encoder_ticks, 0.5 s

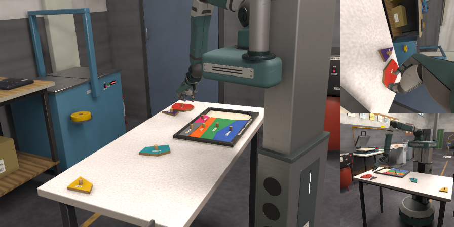R joints 21 69 100 -36 -54, 597 -226 875, 14 -57 -81, 94 33 -7, 17, tips 15 25 125, 16 70 126, 6 43 74. Torso joints 830. Base. Camera -569 985 1369, 70 -64 -32, -69 -72 -5
2287,2831,3187,1642,1436,17,15,25,125,16,70,126,6,43,74,830,0,0,2048

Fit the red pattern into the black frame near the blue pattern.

2283,2915,2961,1774,1359,17,16,25,125,15,69,126,6,43,75,830,0,0,2048
